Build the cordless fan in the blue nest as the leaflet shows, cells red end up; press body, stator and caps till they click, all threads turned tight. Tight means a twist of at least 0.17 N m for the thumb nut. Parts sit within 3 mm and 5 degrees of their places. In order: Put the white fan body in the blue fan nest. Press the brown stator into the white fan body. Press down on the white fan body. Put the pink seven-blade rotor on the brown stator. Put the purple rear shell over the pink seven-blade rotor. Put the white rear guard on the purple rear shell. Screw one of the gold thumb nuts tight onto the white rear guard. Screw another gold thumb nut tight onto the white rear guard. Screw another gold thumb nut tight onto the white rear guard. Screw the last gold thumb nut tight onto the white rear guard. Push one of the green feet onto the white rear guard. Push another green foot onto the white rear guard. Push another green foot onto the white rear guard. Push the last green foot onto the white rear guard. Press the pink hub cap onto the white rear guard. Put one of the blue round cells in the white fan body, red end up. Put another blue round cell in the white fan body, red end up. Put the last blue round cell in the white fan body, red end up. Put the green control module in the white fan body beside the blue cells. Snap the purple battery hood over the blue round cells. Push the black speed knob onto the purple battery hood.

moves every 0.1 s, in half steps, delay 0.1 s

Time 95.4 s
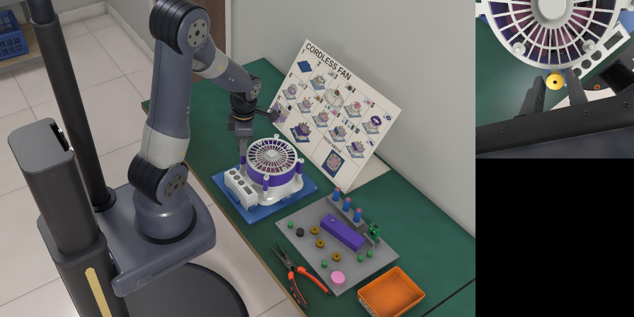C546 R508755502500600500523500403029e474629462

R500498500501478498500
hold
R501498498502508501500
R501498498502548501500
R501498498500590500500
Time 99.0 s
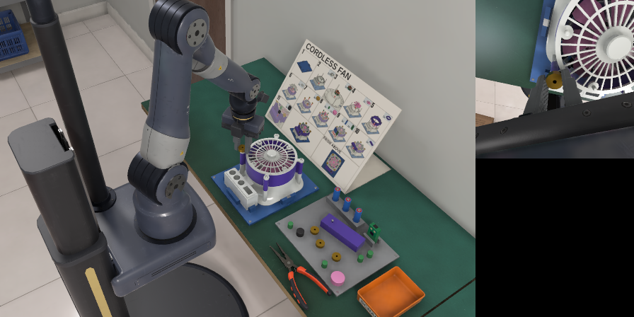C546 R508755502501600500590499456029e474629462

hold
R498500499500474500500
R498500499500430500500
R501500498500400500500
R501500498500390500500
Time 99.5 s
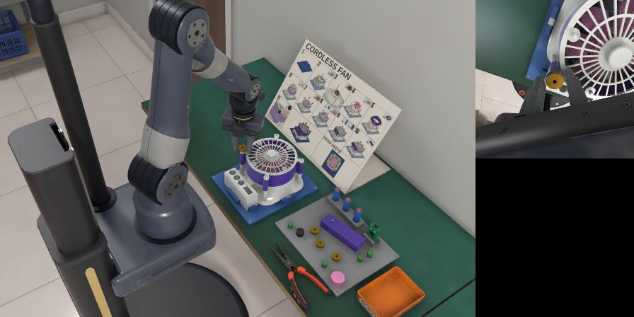C546 R508755502501600500599499489031e474629462

R501498498500390500500
R498498499500388500500
R498500499500388500500
R501500498500388500500
R501500498500390500500
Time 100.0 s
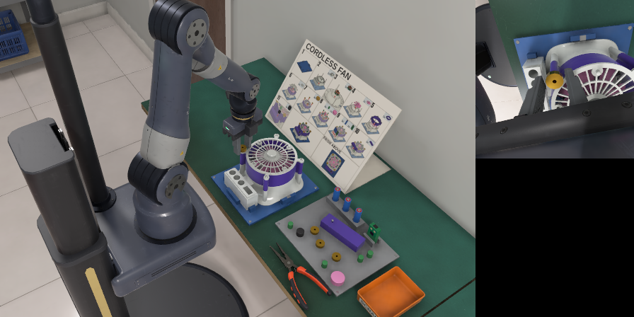C546 R508755502501600500558499581031e474629462

R501498498500388500500
R498498499499388502500
R500500500500388500500
R500500500500388500500
R499500497500388500500
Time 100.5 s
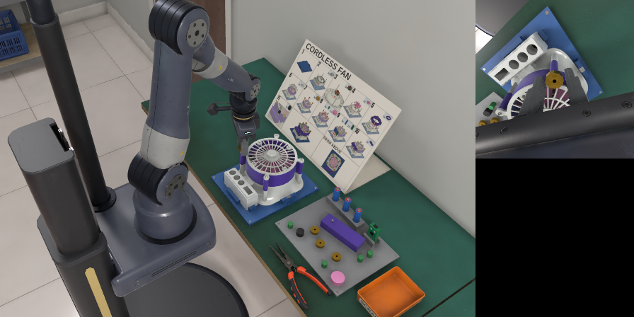C546 R508755502501600500458500591031e474629462

R501500498500388500500
R501500498500386500500
R500498500500388500500
R498498499500388500500
R499498497500388500500
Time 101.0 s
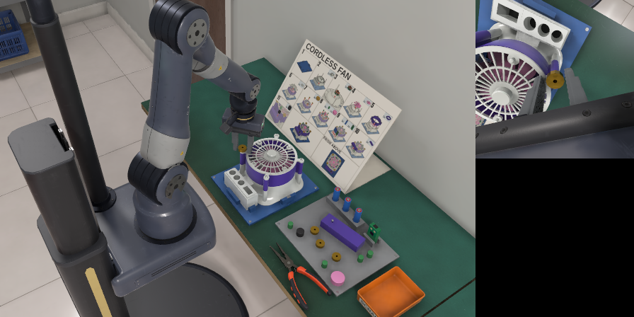C546 R508754502501600500400501508031e474629462

R501500498500390500500
R501500498500388500500
R500500500500388500500
R498500499500388500500
R499500497500388500500
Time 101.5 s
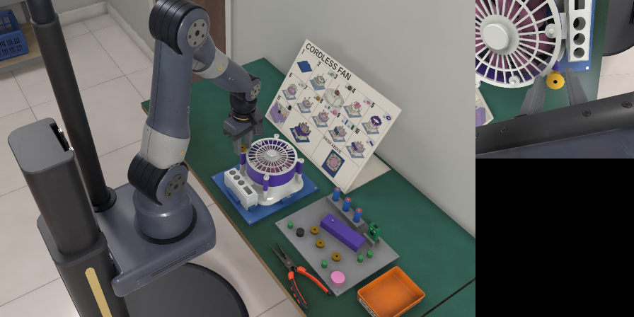C546 R508755502500600500444500417031e474629462

R501498498500388500500
R501498498500388500500
R500500500500414500469
R498500499500460500500
hold
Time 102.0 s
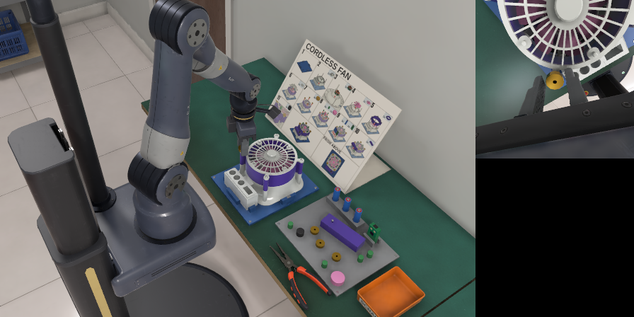C546 R508755502501600500531500405025e474629463

hold
hold
hold
R501498498502526501500
R501498498502570501500
R500498500500600500500
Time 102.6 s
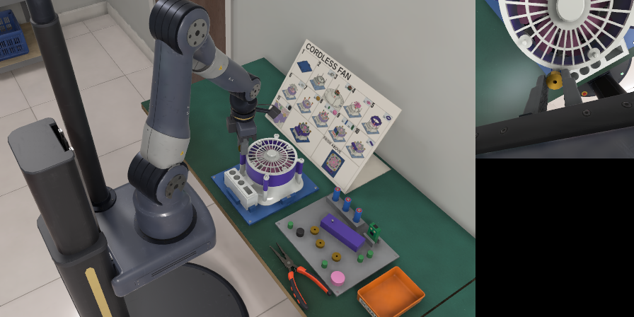C546 R508755502500600500509500400022e474629462

R500498500500610500500
R500498500501612498500
R500498500500612500500
R500498500500612500500
R500498500500612500500
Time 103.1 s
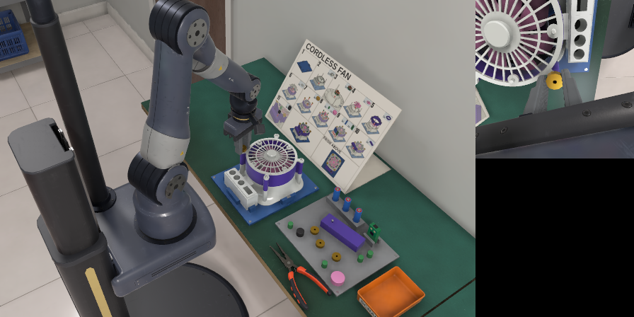C546 R508755502500600500418501443022e474629462

R500498500500612500500
R500498500500612500500
R500498500500612500500
R500498500500612500500
R502498501500610500500
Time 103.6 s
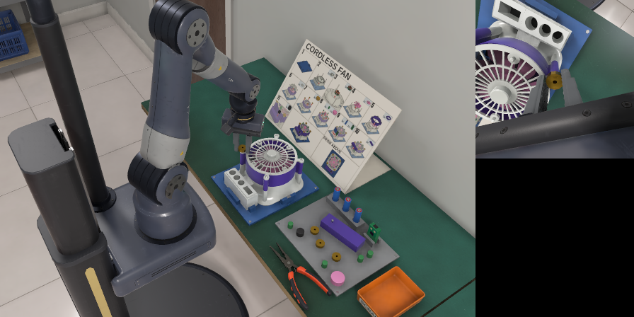C546 R508755502501600500410500544022e474629462

R502498501500610500500
R503498499500612500500
R503498499500612500500
R503498499500614500500
R503498499500614500500
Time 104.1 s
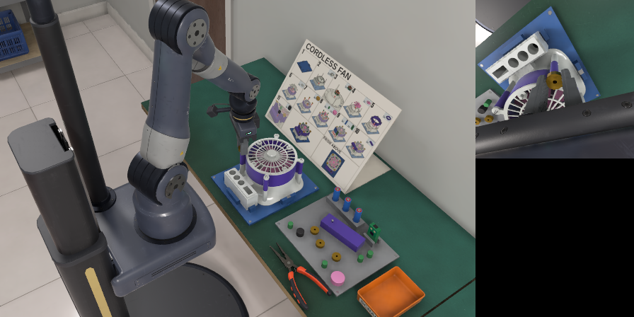C546 R508755502501600500494500600022e474629462

R503498499500610500500
R501498498500612500500
R501498498500612500500
R501498498500612500500
R501498498500612500500
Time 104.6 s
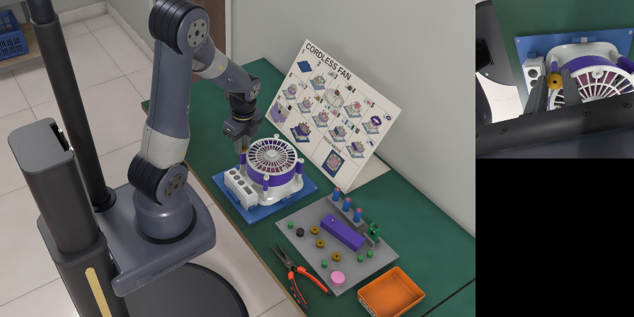C546 R508755502501600500584499555022e474629462

R501498498500612500500
R501498498500612500500
R501498498500612500500
R501498498500588500500
R501498498500542500500
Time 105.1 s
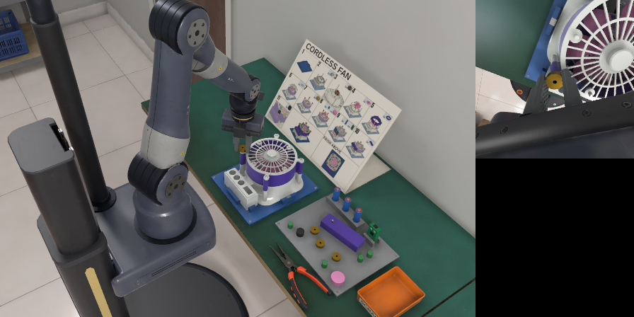C546 R508755502501600500592499460022e474629462

R501498498500510500500
hold
hold
R501498498500500500510
R501498498500500500509
hold
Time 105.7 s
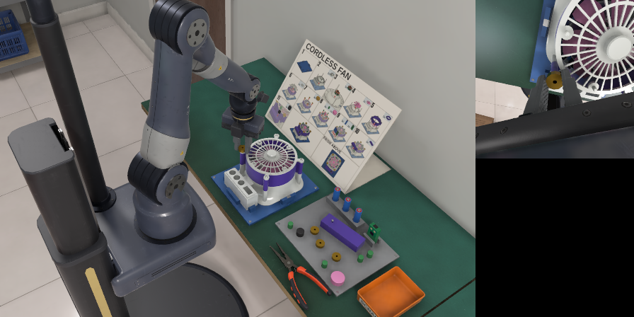C546 R508755502501600500590499456027e474629462

hold
R499500497500474500500
R499500497500430500500
R498500499500400500500
R500500500500390500500
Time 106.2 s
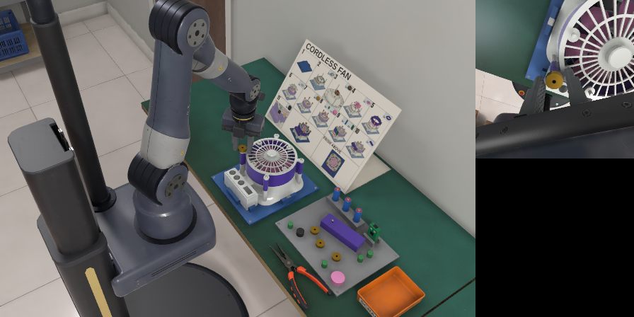C546 R508755502501600500599499489031e474629462

R501500498499388502500
R501498498500390500500
R498498499500388500500
R498500499500388500500
R501500498500388500500
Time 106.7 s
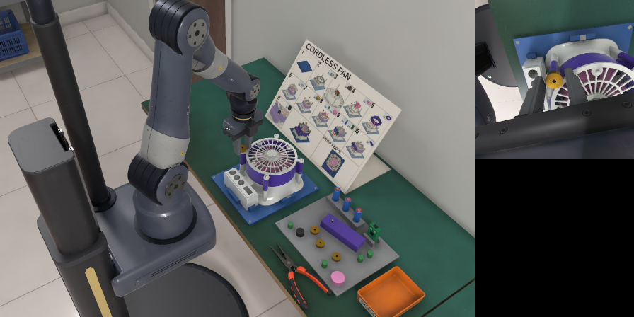C546 R508755502501600500558499581031e474629463

R501500498500388500500
R501498498500390500500
R498498499500388500500
R498500499500388500500
R501500498500388500500
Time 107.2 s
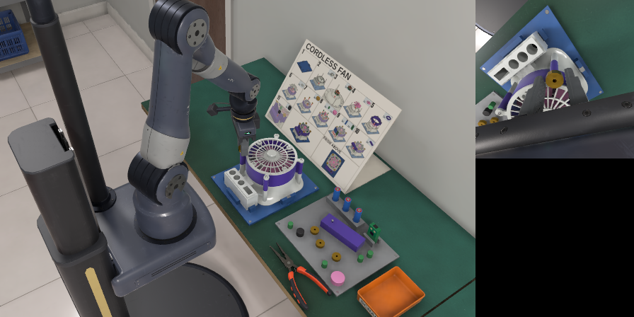C546 R508755502501600500458500591031e474629462

R501500498500388500500
R500498500500388500500
R500498500500388500500
R501500498500390500500
R499500497500388500500
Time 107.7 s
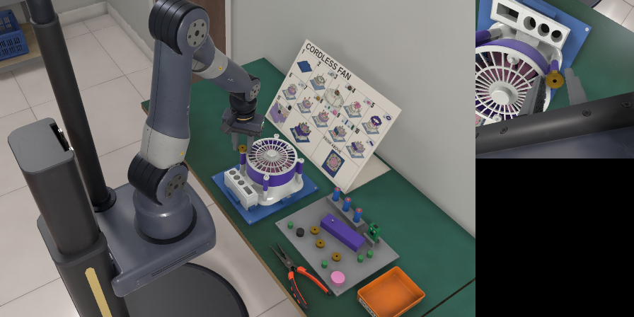C546 R508755502501600501400501508031e474629462

R499500497500388500500
R500498500500390500500
R500498500500390500500
R499500497500388500500
R499500497500388500500
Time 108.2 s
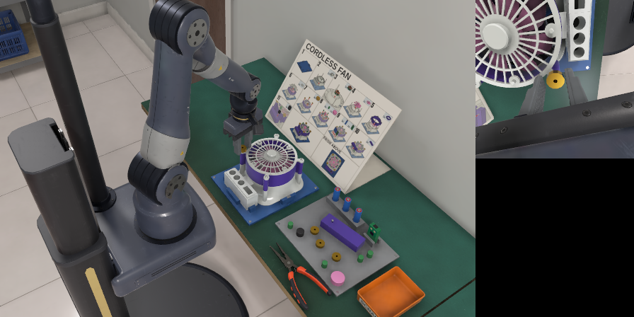C546 R508755502500600500444501417031e474629462

R501500498500390500500
R500500500500388500500
R500500500500414500469
R499498497500458500500
R499498497
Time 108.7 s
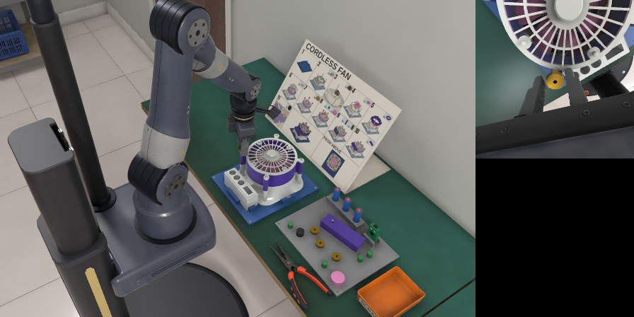C546 R508755502500600500531500405027e474629463

hold
hold
hold
R501500498500526500500
R501500498501570498500
R500500500501600498500
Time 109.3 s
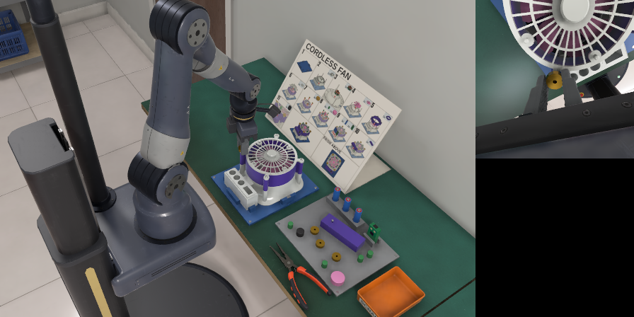C546 R508755502500600500518500402022e474629463

R500498500500610500500
R500498500500612500500
R500500500500612500500
R500500500500612500500
R500498500500612500500
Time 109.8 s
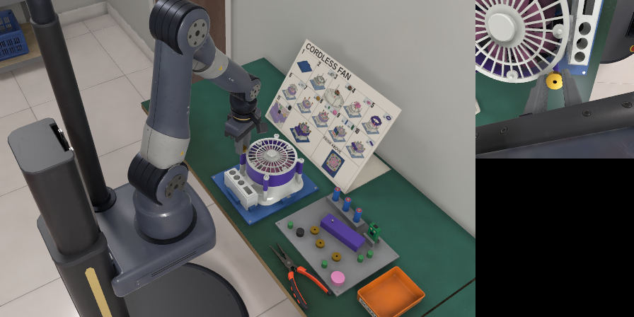C546 R508755502500600500424500435022e474629463

R500498500500612500500
R500498500500614500500
R500498500500612500500
R500498500500612500500
R502498501500610500500
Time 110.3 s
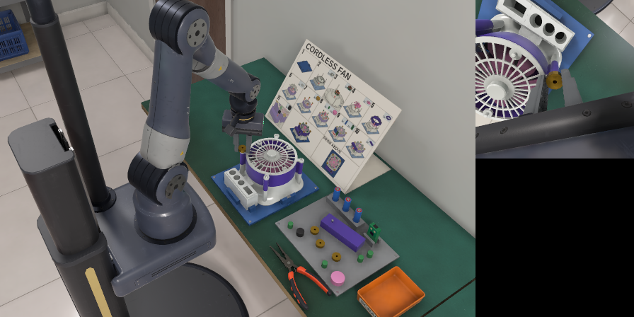C546 R508755502500600500406500534022e474629462

R503498499500612500500
R503498499500612500500
R503498499498612499500
R503498499498614499500
R503498499500614500500
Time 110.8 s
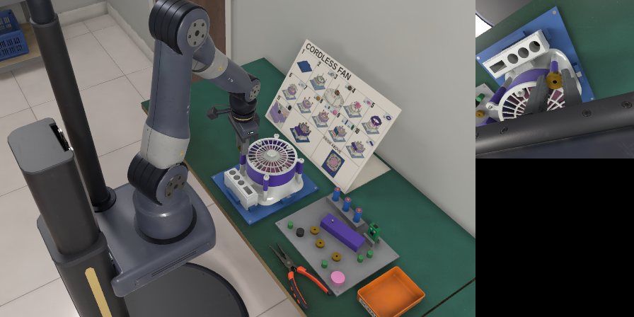C546 R508755502500600500483500599022e474629463

R501498498500612500500
R501498498500612500500
R501498498500612500500
R501498498500612500500
R501498498500612500500
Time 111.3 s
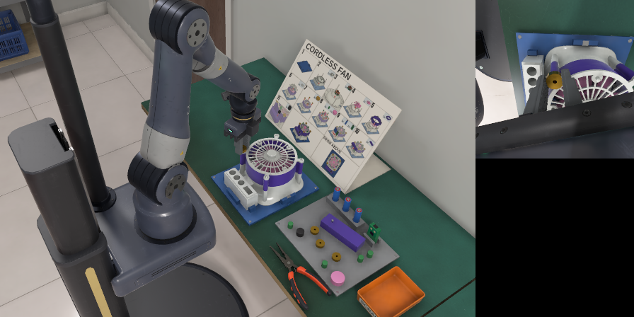C546 R508755502500600500578499563022e474629463

R501498498500612500500
R501498498500612500500
R501498498500612500500
R501498498500586500500
R501498498500542500500
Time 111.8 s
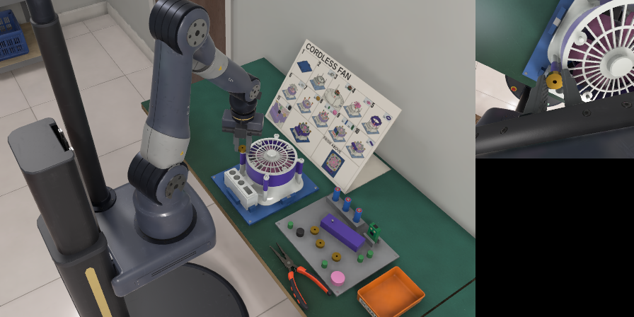C546 R508755502501600501594500466022e474629462

hold
hold
R501498498500500500510
R501498498500500500509
hold
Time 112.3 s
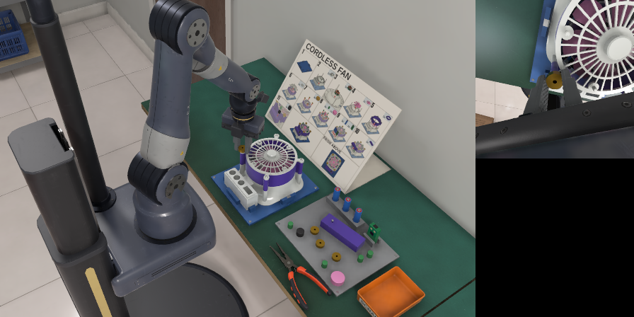C546 R508755502501600501590500456029e474629462

hold
R498500499499492502500
R498500499500452500500
R499500497500410500500
R499500497500390500500
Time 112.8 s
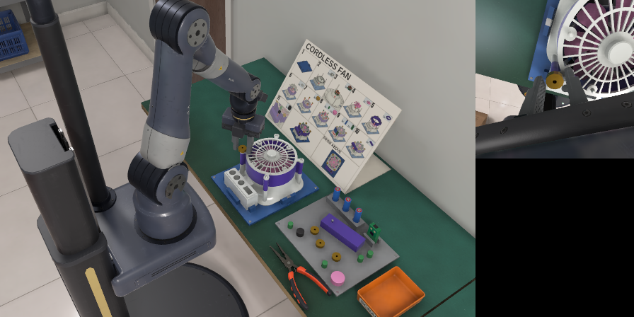C546 R508755502501600500598499480031e474629463

R501500498500388500500
R501500498500386500500
R500498500500386500500
R500498500500388500500
R501500498500388500500
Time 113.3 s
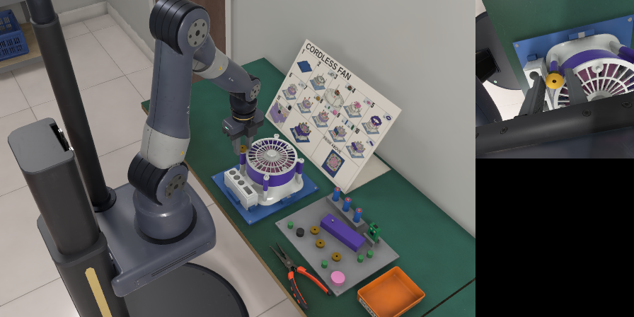C546 R508755502501600500566499576031e474629463

R499500497500386500500
R499500497500386500500
R500498500500386500500
R500498500500386500500
R501500498500386500500
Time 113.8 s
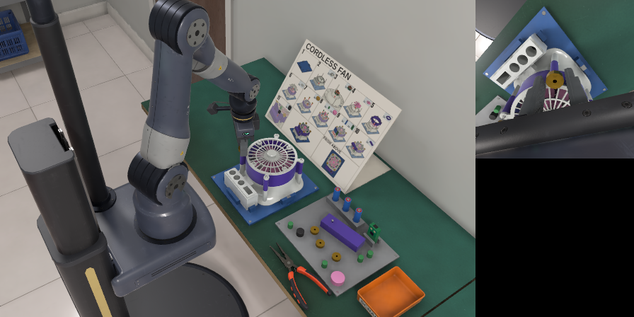C546 R508755502501600500466500594031e474629462

R499500497500386500500
R500500500500388500500
R500498500500386500500
R501498498500386500500
R499500497500386500500
